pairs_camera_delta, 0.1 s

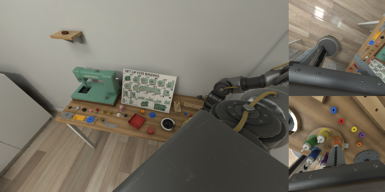R 388 155 739, 0 68 73, 83 -41 38, 4. L -425 180 193, 0 68 73, -1 -73 68, 110. Base. Camera 746, 0 -68 -73

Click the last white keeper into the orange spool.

R: position x=+0 y=+3 z=+3 grip=+15 | L: position x=+0 y=+1 z=+0 | base forward=+0 left=+0 turn_left=+0.0
